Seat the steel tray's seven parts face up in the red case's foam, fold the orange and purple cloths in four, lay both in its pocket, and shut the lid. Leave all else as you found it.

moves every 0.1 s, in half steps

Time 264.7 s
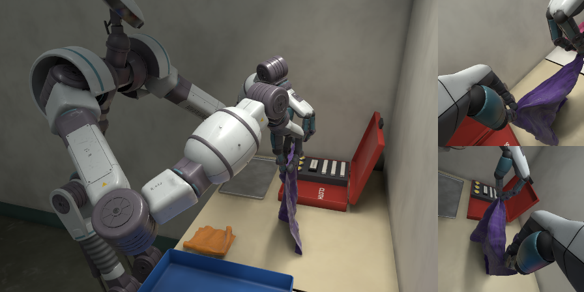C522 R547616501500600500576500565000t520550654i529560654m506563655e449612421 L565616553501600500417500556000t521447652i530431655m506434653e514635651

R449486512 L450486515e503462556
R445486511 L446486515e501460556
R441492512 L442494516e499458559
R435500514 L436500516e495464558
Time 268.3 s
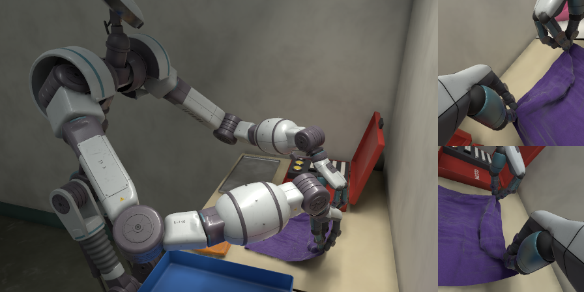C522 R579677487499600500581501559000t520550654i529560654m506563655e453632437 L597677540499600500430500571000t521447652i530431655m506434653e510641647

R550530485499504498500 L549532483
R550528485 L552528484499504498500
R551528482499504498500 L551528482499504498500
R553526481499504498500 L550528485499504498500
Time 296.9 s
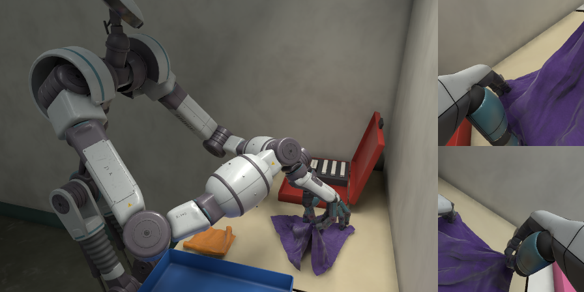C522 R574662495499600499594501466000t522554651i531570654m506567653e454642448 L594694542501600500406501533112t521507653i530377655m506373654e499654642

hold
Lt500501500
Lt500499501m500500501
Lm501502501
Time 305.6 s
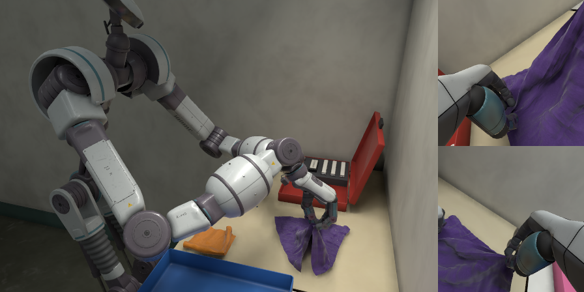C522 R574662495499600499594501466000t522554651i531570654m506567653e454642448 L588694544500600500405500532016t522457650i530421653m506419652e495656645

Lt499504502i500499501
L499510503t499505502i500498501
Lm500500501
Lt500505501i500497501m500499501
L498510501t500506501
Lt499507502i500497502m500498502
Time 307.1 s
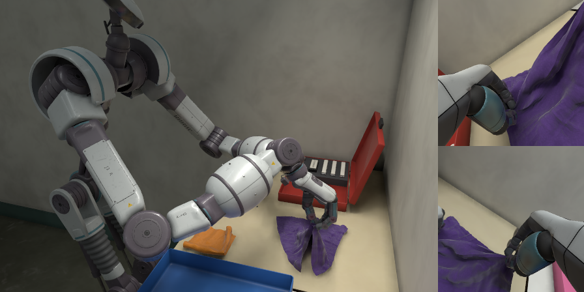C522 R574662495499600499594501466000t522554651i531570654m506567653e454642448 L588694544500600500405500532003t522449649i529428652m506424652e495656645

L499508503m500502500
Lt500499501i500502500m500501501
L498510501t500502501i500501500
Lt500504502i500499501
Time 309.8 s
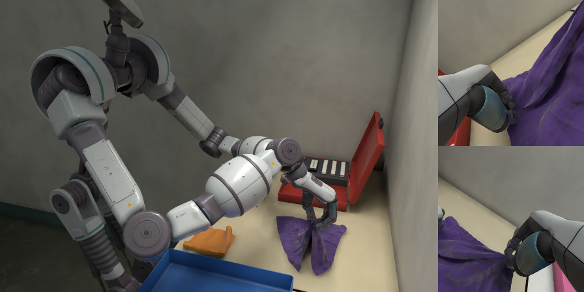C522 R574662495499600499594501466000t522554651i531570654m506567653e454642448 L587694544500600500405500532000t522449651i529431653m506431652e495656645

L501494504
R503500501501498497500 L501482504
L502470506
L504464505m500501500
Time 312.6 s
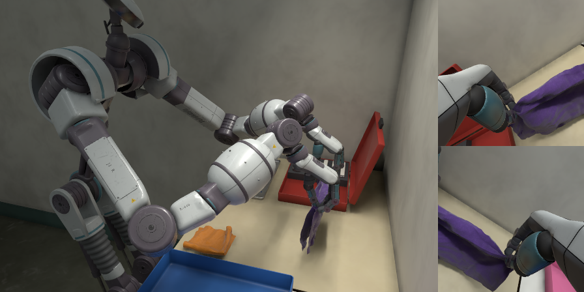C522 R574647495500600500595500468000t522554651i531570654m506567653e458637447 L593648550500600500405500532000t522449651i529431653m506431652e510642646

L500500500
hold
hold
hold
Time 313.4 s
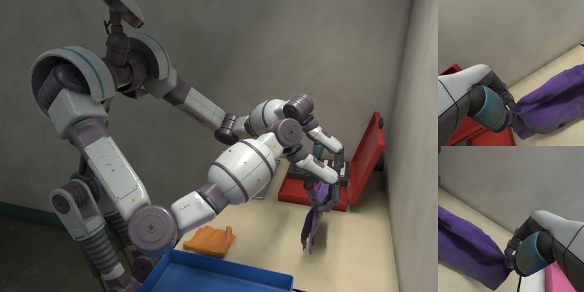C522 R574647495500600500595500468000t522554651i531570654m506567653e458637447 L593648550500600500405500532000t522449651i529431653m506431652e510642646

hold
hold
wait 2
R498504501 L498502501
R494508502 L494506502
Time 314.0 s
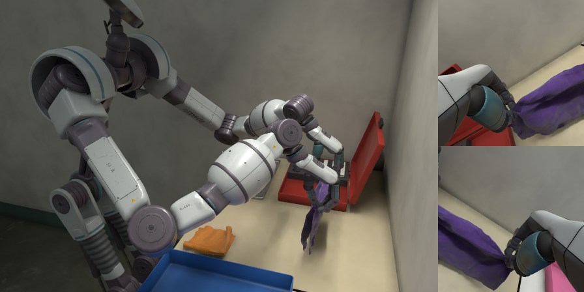C522 R574647495500600500595500468000t522554651i531570654m506567653e458637447 L593648550500600500405500532000t522449651i529431653m506431652e510642646

R487514504 L487512504
R481520506500502500500 L481518506500502500500
R475528508 L475526508
R471536509e474516491 L471532509
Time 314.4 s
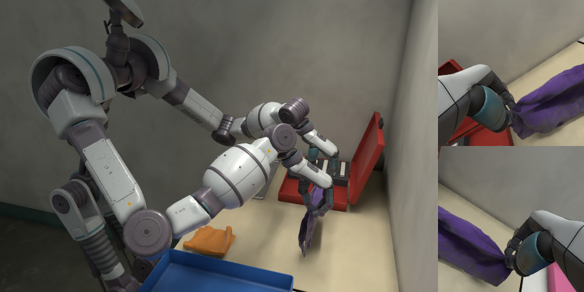C522 R570652496500600500594500467000t522554651i531570654m506567653e455640447 L589653552500600500406500533000t522449651i529431653m506431652e507644649

R468540510 L468538510
R468540510 L468538512
R466540511 L468540512
R466540511 L468542512
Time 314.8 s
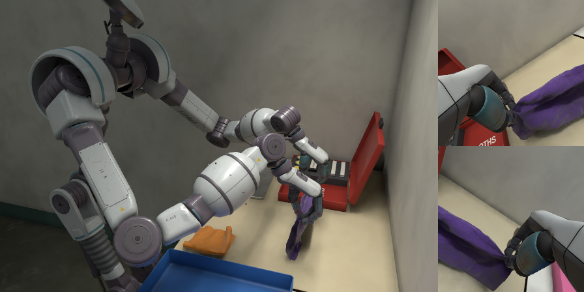C522 R563660498500600500594500467000t522554651i531570654m506567653e449644446 L582660554500600500406500533000t522449651i529431653m506431652e501648654

R466540513 L466540511e472512525
R466540513 L466540511e471510528
R466540511 L466540513
R466538511 L466540513
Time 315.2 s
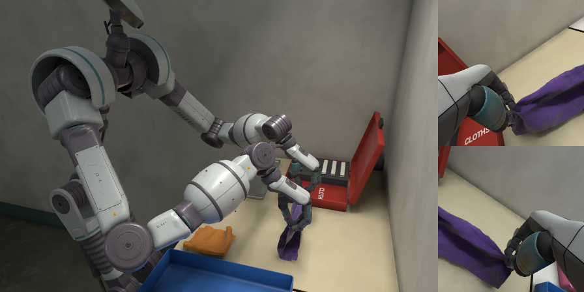C522 R556668501500600500594500467000t522554651i531570654m506567653e442648446 L575669556500600500406500533000t522449651i529431653m506431652e495650659

R464540511 L464540511
R464538513 L464538511
R462538514 L464538511
R464536511 L464536513
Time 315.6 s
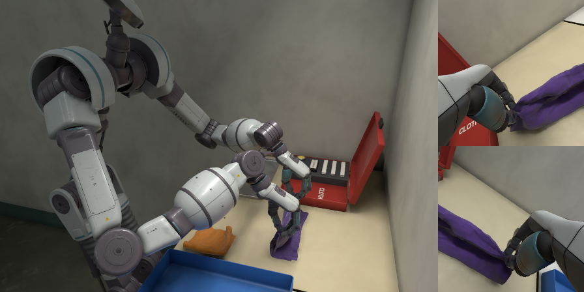C522 R549676504500600500594500467000t522554651i531570654m506567653e435652446 L568676559500600500406500533000t522449651i529431653m506431652e488653664

R462536512 L462534514
R462534512e469510495 L462534514
R460534514 L460534512
R460532514 L460534512
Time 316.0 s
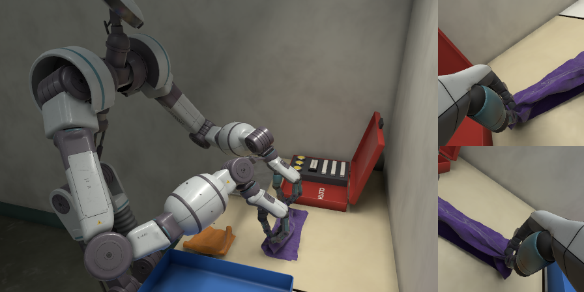C522 R541683506500600500594500467000t522554651i531570654m506567653e428655445 L560683561500600500406500533000t522449651i529431653m506431652e481655668

R459532515 L459532515
R458528513 L457530516
R456528514 L459526515
R458524513 L458524513e472498525
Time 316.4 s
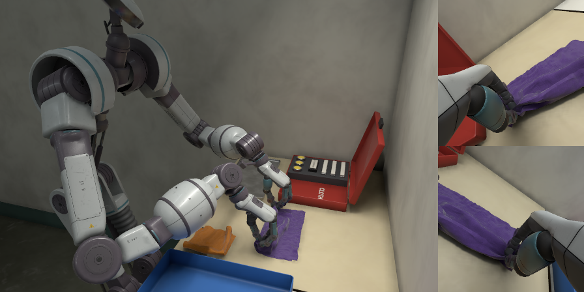C522 R533689509500600500594500467000t522554651i531570654m506567653e421658445 L552689565500600500406500533000t522449651i529431653m506431652e474656673

R464522513 L464520511
R472516511 L471518509
R481510508e488500495 L481512508
R489506504 L487506504
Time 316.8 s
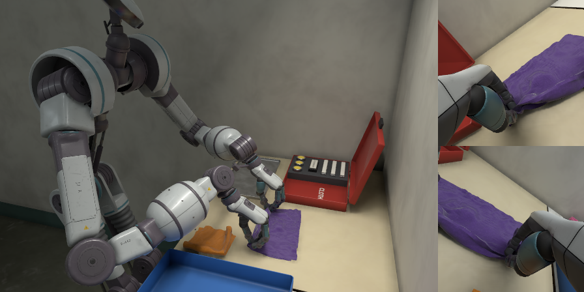C522 R527691511500600500594500467000t522554651i531570654m506567653e416659445 L546692566500600500406500533000t522449651i529431653m506431652e470655677

hold
L498502501
hold
R500500500
hold
R498500501t501508497i499491497m500499500 Lt501491497i500507498
R496502501t500501500i499496499m500502501 L498500501t501498500i501502500m500498501
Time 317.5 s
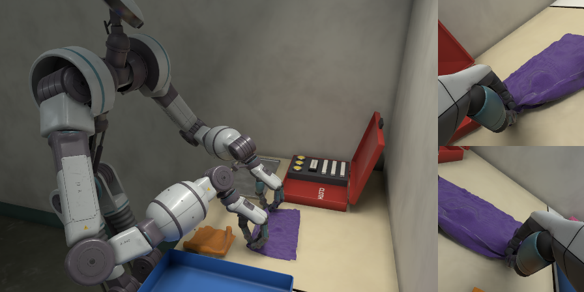C522 R527692511500600500594500467000t522554651i531570654m506567653e416659445 L546692567500600500406500533000t522449651i529431653m506431652e469655678

R494502500t500492501i499502500m500505501 L496502501502498499500t500508502i501496501m500494502
R492502500500498500500t500485502i500507500m500510501 L492502502t500514502i500490501m500490502
R488500502t500489502i500504501m499505501 L486502502t499511502i500494501m500495501
R487500504t500491501i500506501m500505501 L483500505t500508501i500494501m500495501
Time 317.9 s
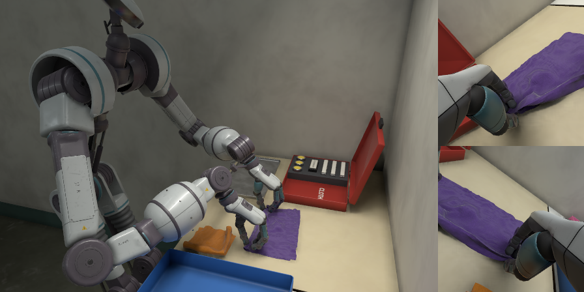C522 R525692511500600500595500468012t522542653i530575654m506575654e414659444 L544692567500600501405500532016t521460653i530423654m506423654e468656678

R487500506t500493500i500506500m500505500 L481500506t500507500i500494500m500495500
R489498505m500506500 L481498506t500506500i500494500m500494500
R490496503i500504500m500504500 L481498506
R490494503 L481496506t500502500
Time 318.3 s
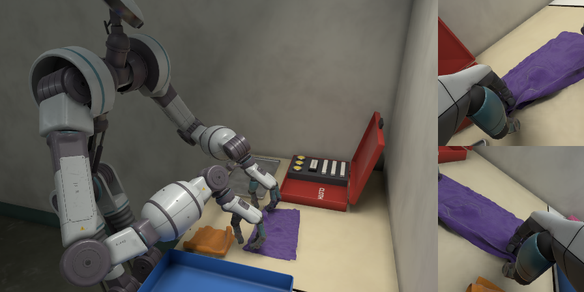C522 R523692512500600500595500468024t521536653i530580654m506581654e413659444 L541692568500600500405500532028t521466653i530417655m506418654e466655680

R490494503t500497500i500503500m500503500 L481496506t500502500i500499500m500498500
R490492503 L483494505t500503500i500498500m500497500
R490490503 L485494505m500498500
R490488503 L485490505
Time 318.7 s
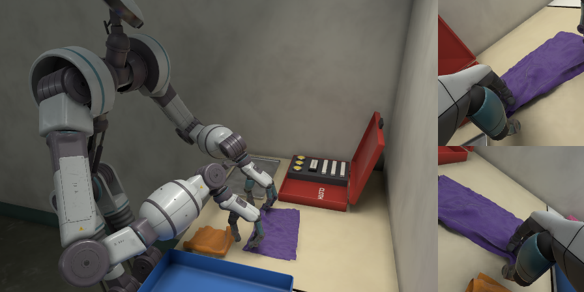C522 R521690513500600500595500468029t521533653i530583654m506583654e412659444 L537691569500600500405500532033t521469653i530416655m506415654e464655682

R490486503 L485488505
R490484503 L487484506
R489482504 L489484504
R490480503 L490482503
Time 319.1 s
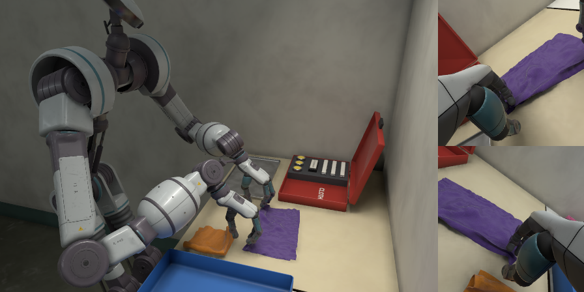C522 R519687514500600500595500468030t521533653i530583654m506583654e412659444 L534688570500600500405500532034t521469653i530415655m506415655e463654683

R492480502t500496500i500504500m500504500 L492482502t500503500i500497500m500497500
R494482502t500495500i500505500m500505500 L496482501
R494482502e507496496 L499482498i500497500
R495482504e509494495 L499480498
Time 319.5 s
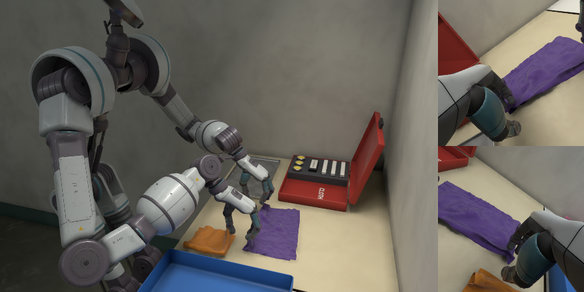C522 R517683514500600500595500468038t521529653i530587654m506588654e413659444 L533684571500600500405500532039t521472653i530412655m506412655e464653684

R494482502 L500480500
R494482502 L500480500
R496482501 L502480499e513492502
R496482501 L502480499e513492502
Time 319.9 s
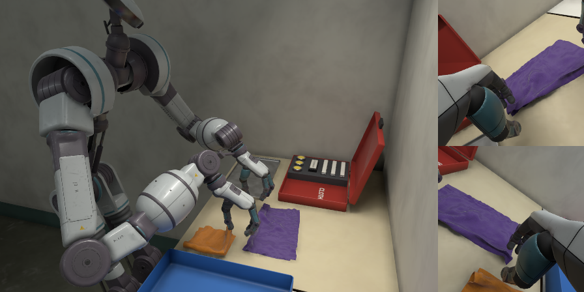C522 R516679515500600500595500468039t521528653i530588654m506588654e414658443 L533680571500600500405500532040t521472653i530412655m506412655e466652684

R496482501 L502480499
R496484501 L500482500
R498484501 L500480500
R498486501 L500482500
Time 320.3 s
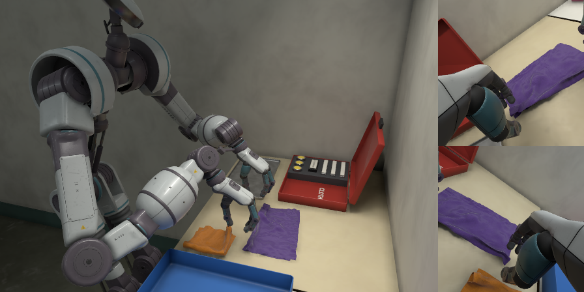C522 R516676515500600500595500468039t521528653i530588654m506588654e415658443 L533676571500600500405500532040t521472653i530412655m506412655e468652683

R498490501 L502488499
R500494500 L502492499
L500496500
hold
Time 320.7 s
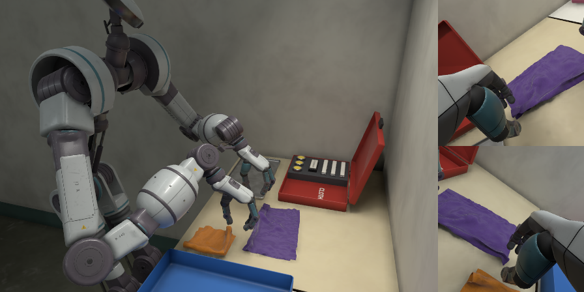C522 R516675515500600500595500468039t521528653i530588654m506588654e415657443 L534674571500600501405500532040t521472653i530412655m506412655e469651683

hold
hold
R500498500500498500500t500496500i500504500m500504500 L504500499500502500500t501503500i500498500m500497500
R502498499500494500500t500493500i500506500m500506500 L509498495500506500500t501506500i500494500m500494500
R504496499500488500500 L517498493500510500500
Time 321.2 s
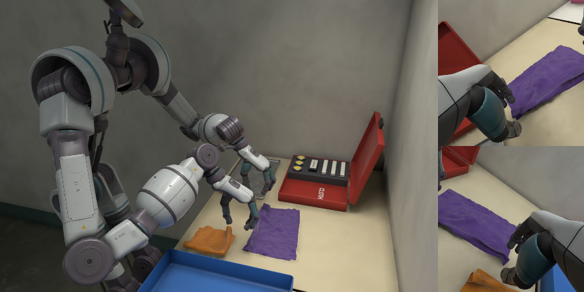C522 R516674515500600500595500470046t521525653i530591654m506592654e416657443 L534674570500600501406500534044t521474653i530410655m506409655e469651683

R506496498500482500500 L522496489500516500500t500504500
R508496500500476500500 L529496485500520500500
R510496499502470499500 L534494481498526501500
R510496499502468499500 L538496480498528501500
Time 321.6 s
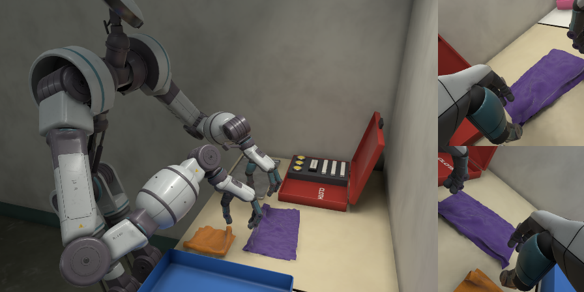C522 R517673515500600500599500485052t521522653i530594654m506594654e415653438 L539674567500600501411500546051t521478653i530406655m506406655e474648683

R510496499502466499500 L538496480497528499500
R511496503502466499500e506468465 L535496479497528499500
R511498503500466500500 L533498479500530500500
R513498502500466500500 L533498477500530500500
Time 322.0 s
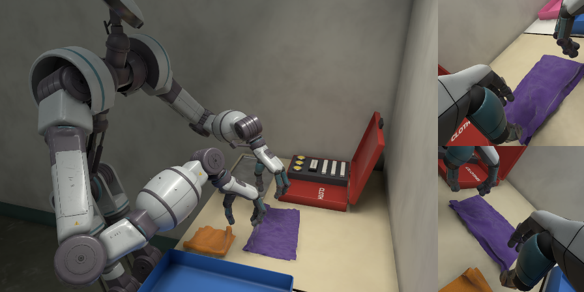C522 R519673515500600499600500509052t521522653i530594654m506594654e416648431 L547673563500600501423500563052t521478653i530406655m506406655e481645682

R513498502503466501500 L531498478498530501500
R513498502503466501500 L529498478498530501500
R514500504502466499500 L527498479498530501500
R514500506502466499500 L525500480498532501500
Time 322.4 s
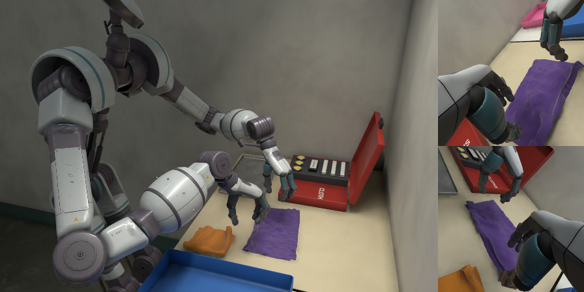C522 R522672516500600499595500532052t521522653i530594654m506594654e418642427 L552673558500600501438500578052t521478653i530406655m506406655e488642680

R514500506502466499500t500498500i500502500m500502500 L525498480498532501500t500501500m500499500
R514500506502466499500t500496500i500504500m500504500 L523500480498532501500t500504500i500496500m500496500
R517500507502466499500 L521500479498532501500
R518502511500464500500 L521502479500534500500m500497500
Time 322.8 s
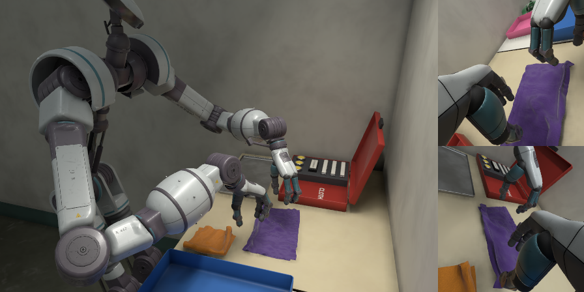C522 R525672517501600500584500554058t521519653i530597654m506598654e422638425 L557673554500600500458500591057t521481653i530403655m506403655e495639676

R519504515500462500500 L520502477500538500500
R522506516499462498500 L520506477498538501500t500501500
R522506518499462498500 L518506478499538503500
R521506521499462498500 L516508478499538503500
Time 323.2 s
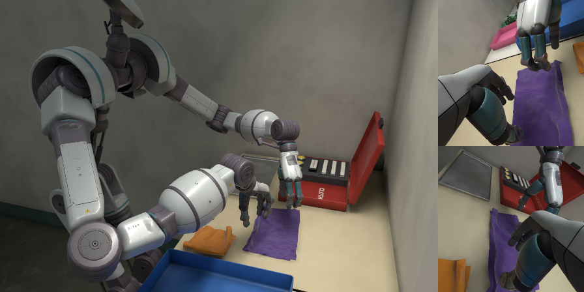C522 R529674520502600499567500574060t521518653i530598654m506598654e429635425 L561674549499600500483500599059t521482653i530402655m506402655e501637670

R522508524499462498500 L516508476501538502500
R523512526500466500500 L511512476501536502500
R523512528500468500500 L509512476500532500500
R522512531499472498500 L505512475500528500500
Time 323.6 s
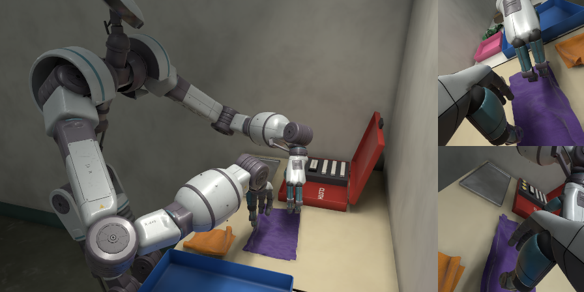C522 R534676526503600499546500589060t521518653i530598654m506598654e438634429 L563676545499600500508500600060t521482653i530402655m506402655e507637662

R520514536499476498500t501499500i500501500m500501500 L500516473500524500500t500501500i500499500m500499500
R521522546500480500500 L495520464500520500500
R524530551500484500500e544508541 L491530457500516500500
R521540548500490500500 L489540457500510500500
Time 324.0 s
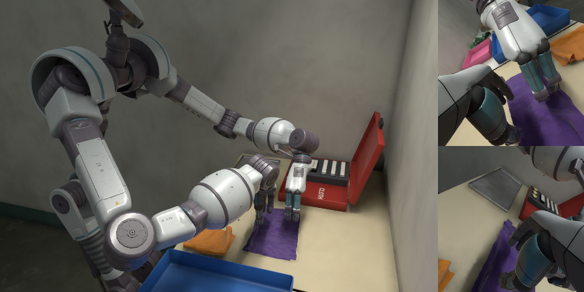C522 R538680534503600499532500595061t522517653i530598654m506599654e447635436 L562680538498600500523500597061t521483653i530401655m506401655e510638653

R517546535500494500500 L492546469500506500500
R506550519 L495550483
R502542508 L498544492
R501528502 L500530500
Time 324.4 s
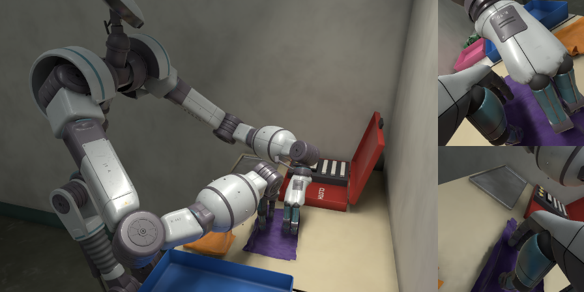C522 R541689539503600499530500596061t522517653i530598654m506599654e450639441 L562689533498600500526500597061t521483653i530401655m506401655e509642649

R498520501 L499520503
L500510500
L500504500
hold
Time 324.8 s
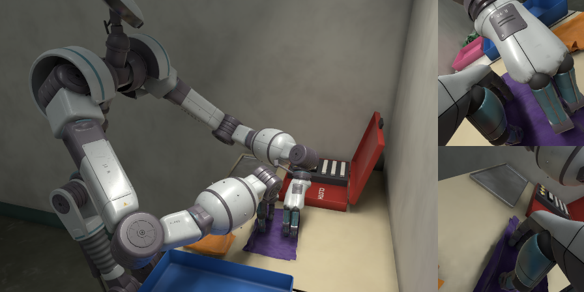C522 R541692539503600499530500595061t522517653i530598654m506599654e449640441 L561692533498600500526500597061t521483653i530401655m506401655e509643648

hold
R500502500 L500502500
R500504500 L500504500
R500508500 L500508500
R500508500 L500508500
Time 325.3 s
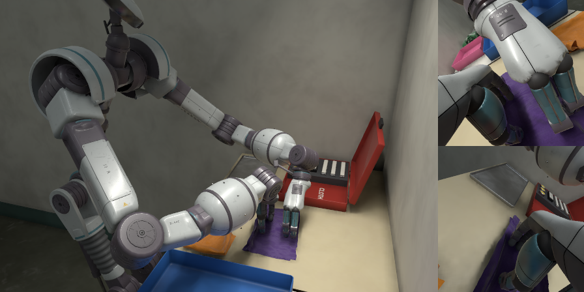C522 R541692539503600499530500595061t522517653i530598654m506599654e449640442 L561693533498600500526500597061t521483653i530401655m506401655e508643648

R500508500 L500508500
R502506499 L500508500
R502506499 L500508500
R500508500 L500508500
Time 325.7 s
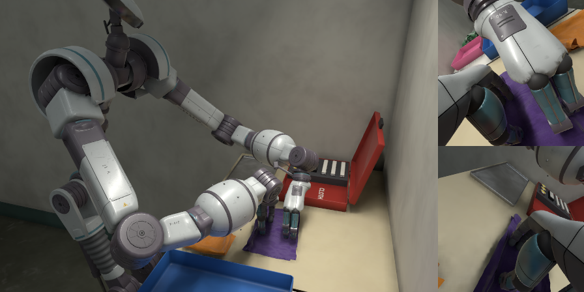C522 R541694539503600499530500595061t522517653i530598654m506599654e448640442 L561694533499600500526500597061t521483653i530401655m506401655e508643648

R500508500t500501500i500499500m500499500 L500510500t500499500i500501500m500501500
Rm500498500 Lt500496500i500502500
Rt500502501 L501508502t501493500i500504500m500502500
Lt501489499i500506499m500503499
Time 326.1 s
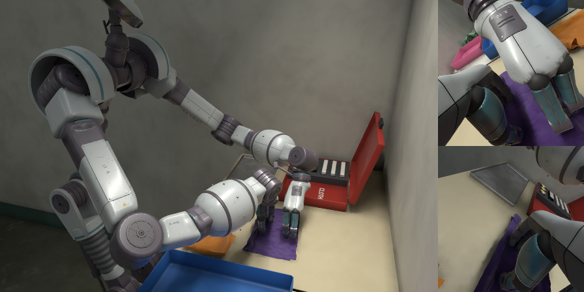C522 R541694539503600499530500595061t521517653i530598654m506598654e448640442 L561694533499600500526500597059t521482653i530403655m506402654e508643648

Rt500501500 Lt501484498i500509499m500505499
Rt500508500i500496500m500498500 Lt501486498i500509499m500506499
Rt501514498i500491499m500496499 L502506499t500492499i500505499
Rt501519498i500488499m500494499 Lt500499500i500503500m500503500
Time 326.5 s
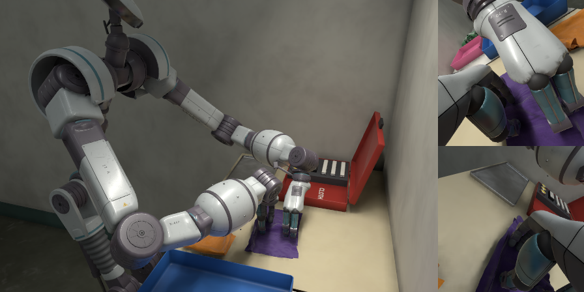C522 R541694539503600499530500595053t521522653i530595654m506596654e449640442 L561694533499600500526500597037t522467652i530412654m506408653e508643648

R500506500t502517497i500489499m500493499 Lt500502501i500500501m500501501
Rt501509499 L500506500t499506501i500497501m500499501
R501506497t500501500m500496500 Lt499509501i500494501m500497501
Rt499497501i500499500m500497500 Lt499510501
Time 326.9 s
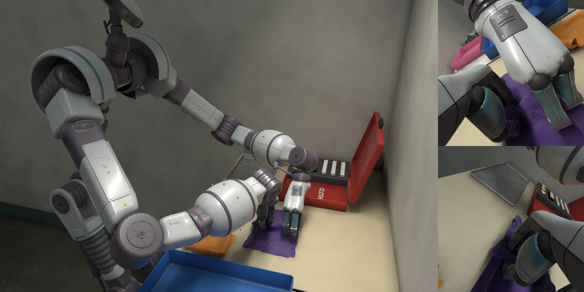C522 R541694539503600500530499595030t522537651i530585653m506589653e448641442 L561694533499600500526501597041t522471652i530411654m506409654e508643648

Rt499496502i500500501m500498501 Lt500509501i500494501m500496501
R501508497t499496501 Lt500507501i500495500
Rm500499501 Lt500506501
Rt500497501m500498500 Li500496500
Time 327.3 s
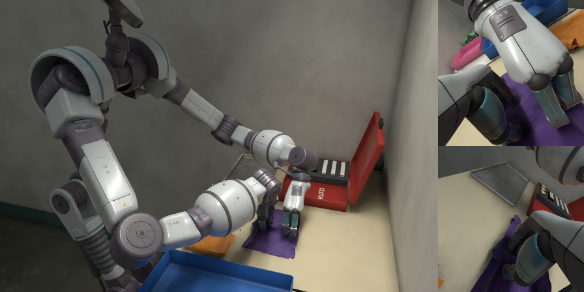C522 R541694539503600500530499596032t522534652i530585654m506587654e448641442 L561694533499600500526500597053t521479653i530405655m506406654e508643648

R501508497t500497501m500499500 Lt501498500i500501500m501500500
Rt500494501i500503501m500502500 Lt501491499i500506500m500502500
Rt500491501i500506500m500506500 Lt501484498i500510499m500504499
Rt500490501i500508501m500507500 Lt502481497i500512498m500506499
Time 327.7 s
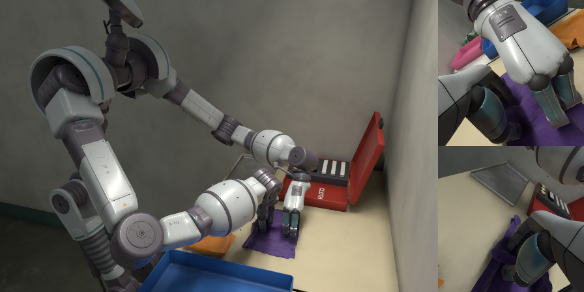C522 R541694539503600500530499596035t522531653i530586654m506588654e448641442 L561694533499600500526500597044t521473653i530409654m506407654e508643648

Rt500490501i500508501 Lt501488498i500508499
R499508498t500491500i500506500m500502500 Lt500497500i500504500m500503500
R499508498t500492500i500506500 Lt499503501i500500501m500502501
Ri500506500 L501508502
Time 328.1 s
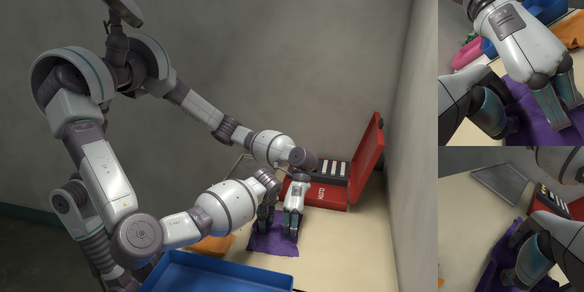C522 R541694539503600499530500595049t521523653i530592654m506593654e448641442 L561694533499600500526501597028t522463651i530416654m506412653e508643648

Rt500496501 Lt500504501
Lt500503501m500501500
Rt500503500i500498500m500498500 Lt500503501i500499500
Rt501507500i500496500 Lt500506501i500496500m500498500
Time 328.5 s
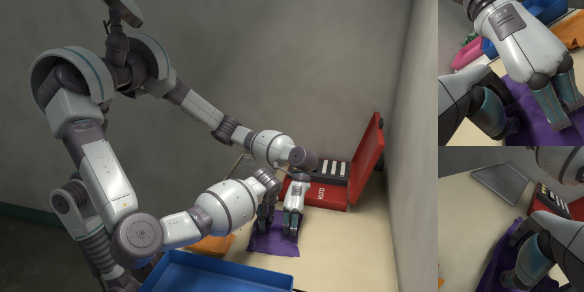C522 R541694539503600499530500595052t521521653i530595654m506593654e449640442 L561694533499600500526501597029t522464652i530416654m506414654e508643648

Rt501514498i500492499m500496499 Lt500510502i500494501m500496501
Rt502519497i500488499m500495499 Lt500511501i500494501
Rt501517497i500490499m500494499 L501508502t500511501i500495501m500496501
Rt501507499i500494500 Lt500510501i500496501m500497501
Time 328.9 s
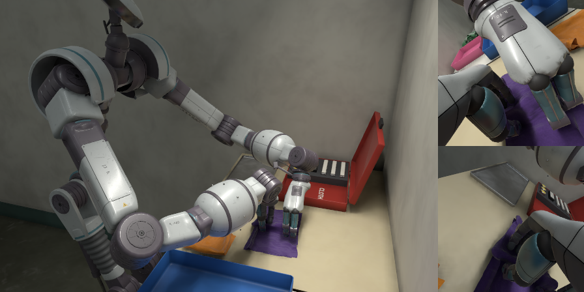C522 R541694539503600499530500595027t522538651i530585653m506587653e448641442 L561694533499600500526500597040t521472653i530411654m506411654e508643648

Rt500500501m500497500 Lt500508501i500496501m500497501
Rt499496501i500499500 L500508500i500496500
R501508497t499496501i500500501 Lt500502500i500499500m500499500
Rt499494502i500502501m500502501 Lt500499500i500501500
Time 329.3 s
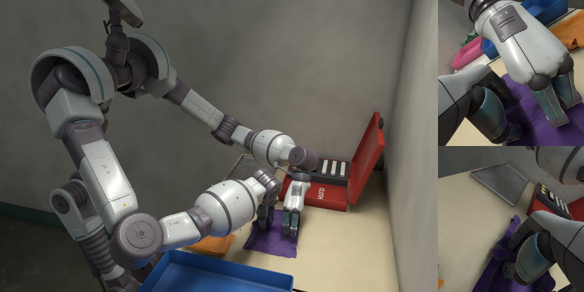C522 R541694539503600500530499595026t522537652i530584654m506584653e448641442 L561694533499600500526500597048t521477653i530408655m506409655e508643648

Rt500491502i500505501m500504501 Lt501492499i500506499m500502499
Rt500491501i500506501m500505501 Lt501486498i500510498m500504499
Rt500489501i500507500 Lt502480497i500513498m500506499
Rt500490501i500506501 Lt501486497
